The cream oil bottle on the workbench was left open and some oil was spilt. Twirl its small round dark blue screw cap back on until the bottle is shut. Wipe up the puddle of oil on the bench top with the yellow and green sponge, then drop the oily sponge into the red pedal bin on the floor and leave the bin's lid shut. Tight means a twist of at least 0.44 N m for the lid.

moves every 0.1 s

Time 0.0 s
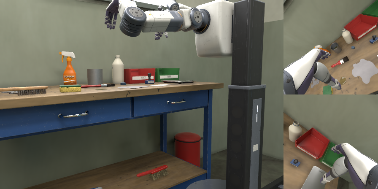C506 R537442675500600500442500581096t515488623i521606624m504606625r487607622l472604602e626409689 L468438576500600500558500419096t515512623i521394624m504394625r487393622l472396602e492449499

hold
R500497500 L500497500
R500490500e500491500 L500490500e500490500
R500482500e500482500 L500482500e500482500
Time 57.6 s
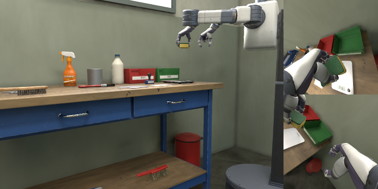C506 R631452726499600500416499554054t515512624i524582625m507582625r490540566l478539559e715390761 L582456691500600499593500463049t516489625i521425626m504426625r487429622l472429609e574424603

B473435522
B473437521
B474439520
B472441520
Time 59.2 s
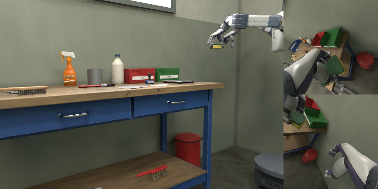C506 R688452763499600500407499536054t515512624i524582625m507582625r490540566l478539559e764390817 L648456719500600499599500483049t516489625i521425626m504426625r487429622l472429609e659424633

B486480508
B489483506
B491487505
B493491504
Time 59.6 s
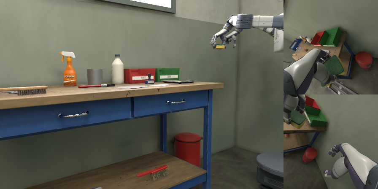C506 R694452766499600500406499534054t515512624i524582625m507582625r490540566l478539559e769390822 L654456721500600499599500485049t516489625i521425626m504426625r487429622l472429609e668424635

B496493503
hold
hold
hold
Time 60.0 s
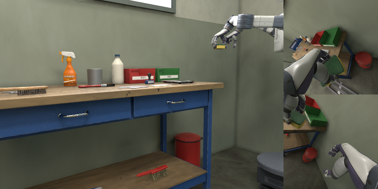C506 R694452766499600500406500534054t515512624i524582625m507582625r490540566l478539559e770390823 L654456721500600499599500485049t516489625i521425626m504426625r487429622l472429609e670424636

hold
hold
hold
hold
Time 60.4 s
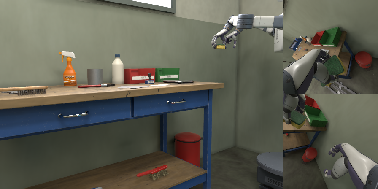C506 R694452766499600500406500534054t515512624i524582625m507582625r490540566l478539559e770390823 L655456721500600499599500485049t516489625i521425626m504426625r487429622l472429609e670424636

R500502500 L500502500
R500505500e500505500 L500505500e500505500
R500509500e500510500 L500509500e500509500
R500512500e500513500 L500512500e500513500
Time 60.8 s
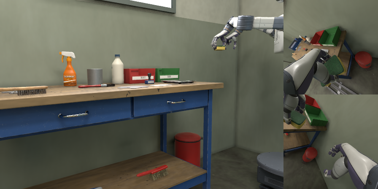C506 R695455766499600500406500534054t515512624i524582625m507582625r490540566l478539559e770392823 L655459721500600499599500485049t516489625i521425626m504426625r487429622l472429609e670426636

R500515500e500515500 L500515500e500515500
R500518500e500518500 L500518500e500518500
R500521500e500520500 L500521500e500520500
R500524500e499522500 L500524500e500522500
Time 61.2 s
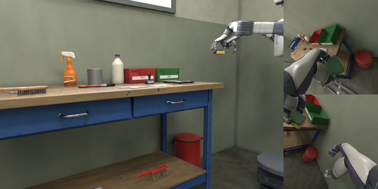C506 R695464766499600500406500534054t515512624i524582625m507582625r490540566l478539559e769399823 L655468721500600499599500485049t516489625i521425626m504426625r487429622l472429609e670434636

R500524500e499522500 L499524500e500522500
R500522500e499521500 L499522500e500522500
R500520500e500520500 L500520500e500520500
R500519500e500520500 L501518500e500519500
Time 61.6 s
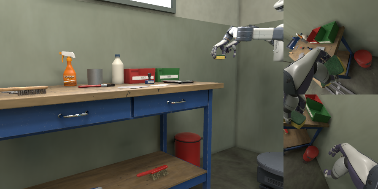C506 R695474766499600500406500534054t515512624i524582625m507582625r490540566l478539559e769409823 L654478721500600499599500485049t516489625i521425626m504426625r487429622l472429609e670443636

R500520500e500520500 L500519500e500520500
R500520500e500520500 L500520500e500520500
R499519500e500520500 L500520500e500520500
R500520500e500520500 L500520500e500520500
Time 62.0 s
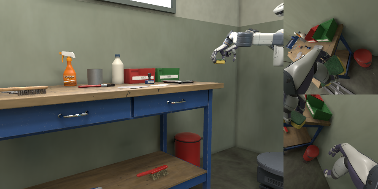C506 R694483766499600500406500534054t515512624i524582625m507582625r490540566l478539559e769418823 L655487721500600499599500485049t516489625i521425626m504426625r487429622l472429609e670452636

R500520500e500519500 L500519500e500519500
R500519500e500519500 L500519500e500519500
R500518500e500519500 L500518500e500519500
R500519500e500519500 L500519500e500519500
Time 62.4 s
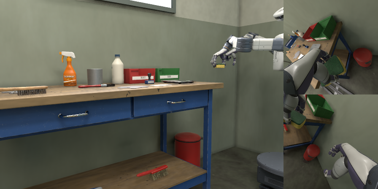C506 R694491766499600500406500534054t515512624i524582625m507582625r490540566l478539559e769426823 L654495721500600499599500485049t516489625i521425626m504426625r487429622l472429609e670461636

R500519500e500519500 L500519500e500519500
R500519500e500519500 L500519500e500519500
R500519500e500519500 L500519500e500519500
R500520500e500520500 L500520500e500520500
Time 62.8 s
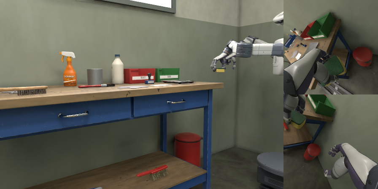C506 R694500766499600500406500534054t515512624i524582625m507582625r490540566l478539559e769435823 L655504721500600499599500485049t516489625i521425626m504426625r487429622l472429609e670469636

R500520500e500520500 L500520500e500520500
R500519500e500519500 L500519500e500519500
R500519500e500519500 L500519500e500519500
R500519500e500519500 L500519500e500519500
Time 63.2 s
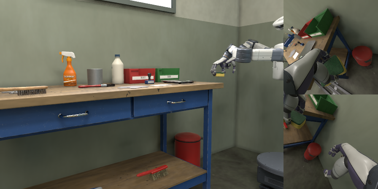C506 R694508766499600500406499534054t515512624i524582625m507582625r490540566l478539559e769443823 L655512721500600499599500485049t516489625i521425626m504426625r487429622l472429609e670478636

R500519500e500519500 L500519500e500519500
R500518500e500519500 L500518500e500519500
R500519500e501519500 L500518500e500519500
R500520500e501520500 L500520500e500520500
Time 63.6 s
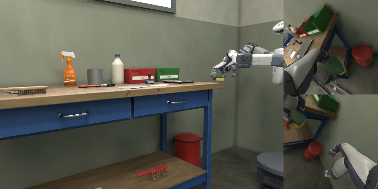C506 R694516766499600500406500534054t515512624i524582625m507582625r490540566l478539559e769452823 L654519721500600499599500485049t516489625i521425626m504426625r487429622l472429609e670486636

R500521500e500521500 L500521500e500521500
R500521500e500521500 L500521500e500521500
R500520500e500521500 L500520500e500521500
R500520500e500521500 L500521500e500520500
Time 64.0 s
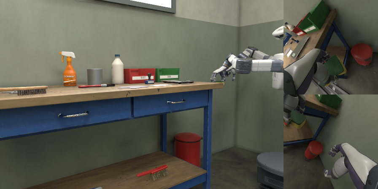C506 R694526766499600500406500534054t515512624i524582625m507582625r490540566l478539559e769461823 L654530721500600499599500485049t516489625i521425626m504426625r487429622l472429609e670496636

R500521500e500521500 L500521500e500521500
R500522500e500521500 L500521500e500521500
R500521500e500521500 L500521500e500521500
R500520500e500521500 L500521500e500521500
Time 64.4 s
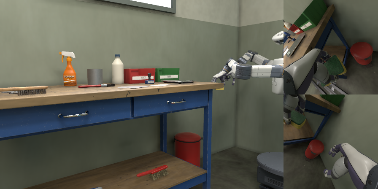C506 R694535766499600500406500534054t515512624i524582625m507582625r490540566l478539559e769470823 L655539721500600499599500485049t516489625i521425626m504426625r487429622l472429609e670505636

R500520500e500521500 L500520500e500521500
R500520500e500520500 L500519500e500519500
R500519500e501519500 L500518500e500519500
R500515500e502518499 L500515500e500518500
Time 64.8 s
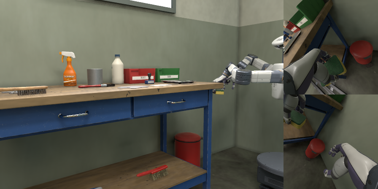C506 R694544766499600500406500534054t515512624i524582625m507582625r490540566l478539559e769479823 L654547721500600499599500485049t516489625i521425626m504426625r487429622l472429609e670514636

R500511500e502515499 L500512500e500514501
R500508500e501510500 L500509500e500509500
R500505500 L500505500e500504500
hold
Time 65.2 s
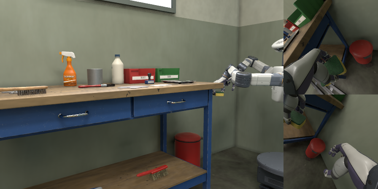C506 R694546766499600500406499534054t515512624i524582625m507582625r490540566l478539559e770484823 L654550721500600499599500485049t516489625i521425626m504426625r487429622l472429609e670518636

hold
hold
hold
R500503500 L500503500
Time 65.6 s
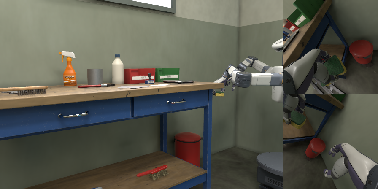C506 R694547766499600500406499534054t515512624i524582625m507582625r490540566l478539559e770484823 L654551721500600499599500485049t516489625i521425626m504426625r487429622l472429609e670518636

R500506500e500506500 L500506500e500507500
R500510500e501511500 L500509500e500511500
R500513500e501514500 L500512500e500513500
R500515500e500515500 L500515500e500515500
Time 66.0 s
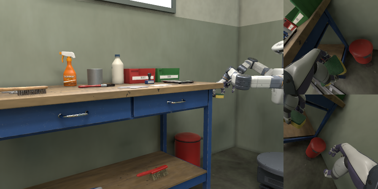C506 R694552766499600500406500534054t515512624i524582625m507582625r490540566l478539559e770488823 L654555721500600499599500485049t516489625i521425626m504426625r487429622l472429609e670522636

R500518500e500518500 L500519500e500519500
R500522500e500521500 L500522500e500521500
R500525500e499524501 L500525500e500524500
R500527500e498524501 L500527500e500524500
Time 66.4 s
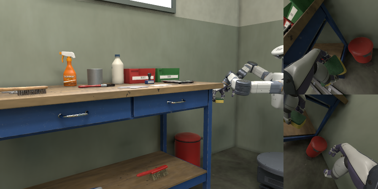C506 R694562766499600500406499534054t515512624i524582625m507582625r490540566l478539559e769497823 L654566721500600499599500485049t516489625i521425626m504426625r487429622l472429609e670531636

R500526500e499523501 L500526500e500523500
R500521500e500521500 L500521500e500521500
R500519500e501520500 L500519500e500520500
R500521500e500521500 L500521500e500521500
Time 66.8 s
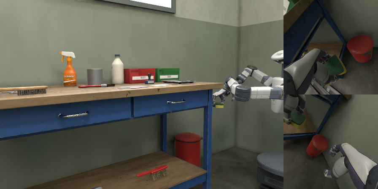C506 R694571766499600500406499534054t515512624i524582625m507582625r490540566l478539559e769506823 L655575721500600499599500485049t516489625i521425626m504426625r487429622l472429609e670541636

R500522500e500521500 L500522500e500522500
R500521500e500521500 L500520500e500521500
R500520500e500521500 L500519500e500520500
R500521500e500521500 L500521500e500521500
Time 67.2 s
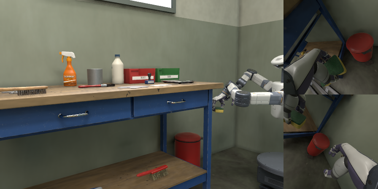C506 R694581766499600500406499534054t515512624i524582625m507582625r490540566l478539559e769516823 L655585721500600499599500485049t516489625i521425626m504426625r487429622l472429609e670550636

R500521500e500521500 L500522500e500521500
R500520500e500520500 L500520500e500520500
R500519500e500519500 L500518500e500519500
R500519500e500520500 L500519500e500520500
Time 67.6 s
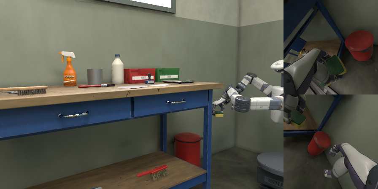C506 R694590766499600500406500534054t515512624i524582625m507582625r490540566l478539559e769525823 L654594721500600499599500485049t516489625i521425626m504426625r487429622l472429609e670559636

R500521500e500521500 L500521500e500521500
R500521500e500521500 L500521500e500521500
R500520500e500520500 L500520500e500520500
R500519500e500519500 L500519500e500519500
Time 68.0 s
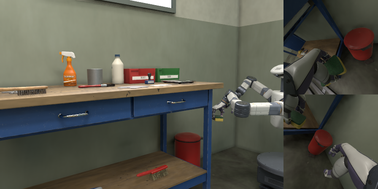C506 R694599766499600500406500534054t515512624i524582625m507582625r490540566l478539559e769534823 L654602721500600499599500485049t516489625i521425626m504426625r487429622l472429609e670568636

R500519500e500520500 L500519500e500519500
R500521500e500521500 L500521500e500521500
R500521500e501521500 L500521500e500521500
R500523500e500522500 L500523500e500522500
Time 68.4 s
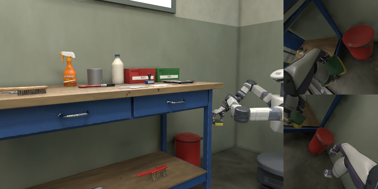C506 R694608766499600500406499534054t515512624i524582625m507582625r490540566l478539559e769543823 L654612721500600499599500485049t516489625i521425626m504426625r487429622l472429609e670577636

R500523500e500522500 L500523500e500523500
R500522500e500522500 L500522500e500522500
R500521500e500522500 L500521500e500521500
R500520500e500521500 L500520500e500521500
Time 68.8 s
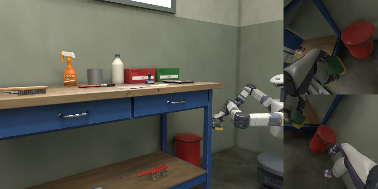C506 R694618766499600500406500534054t515512624i524582625m507582625r490540566l478539559e769553823 L654621721500600499599500485049t516489625i521425626m504426625r487429622l472429609e670587636

R500520500e500520500 L500520500e500520500
R500520500e500520500 L500520500e500520500
R500521500e500520500 L500520500e500520500
R500520500e500521500 L500520500e500521500
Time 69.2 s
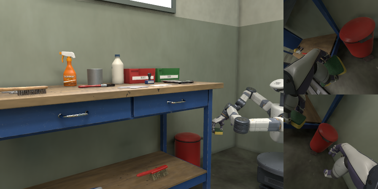C506 R694627766499600500406500534054t515512624i524582625m507582625r490540566l478539559e769561823 L654630721500600499599500485049t516489625i521425626m504426625r487429622l472429609e670596636

R500520500e500521500 L500520500e500521500
R500521500e500521500 L500521500e500521500
R500521500e500521500 L500521500e500521500
R500519500e501520500 L500520500e500520500
